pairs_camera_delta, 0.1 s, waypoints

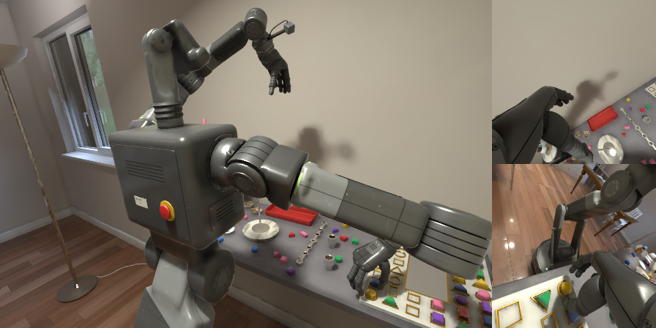R 348 346 698, 9 95 29, -99 11 -7, 46, tips 15 16 124, 24 77 125, 6 77 125, -10 40 62, -22 40 57. L 117 -255 863, 9 95 29, -58 29 -76, 96, tips 15 12 123, 21 -106 124, 4 -106 125, -13 -107 122, -28 -104 102. Base. Camera 608, -9 -95 -29

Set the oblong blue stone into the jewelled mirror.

R: position x=-57 y=-14 z=+26 rotation rx=+0.0 ry=-0.3 rz=-0.2 grip=-1 thumb thumb_x=+0 thumb_y=+0 thumb_z=+0 index index_x=+0 index_y=-1 index_z=+0 middle middle_x=+0 middle_y=+0 middle_z=+0 ring ring_x=+0 ring_y=+0 ring_z=+2 little little_x=+0 little_y=+0 little_z=+2 | L: position x=+0 y=+0 z=+1 rotation rx=+0.0 ry=+0.0 rz=-0.1 | base forward=+0 left=-1 turn_left=+0.0
